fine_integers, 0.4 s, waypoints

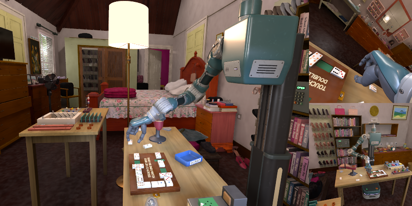R 487 -145 887, 22 -6 -97, 97 13 22, 21, tips 15 21 124, 15 72 126, 6 43 74, -10 40 66, -21 39 59. Base. Camera 411 699 1217, -2 -99 -17, -100 2 3
48737,-14494,88674,19409,21958,1579,2126,1488,2145,12420,1537,7222,12561,634,4320,7389,-973,3996,6595,-2110,3916,5928,0,0,0

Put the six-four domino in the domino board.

51944,-30261,84715,18562,20833,-3975,2183,1493,2175,12422,1446,7239,12555,630,4314,7393,-978,4006,6655,-2086,3928,5998,-2,-2,0
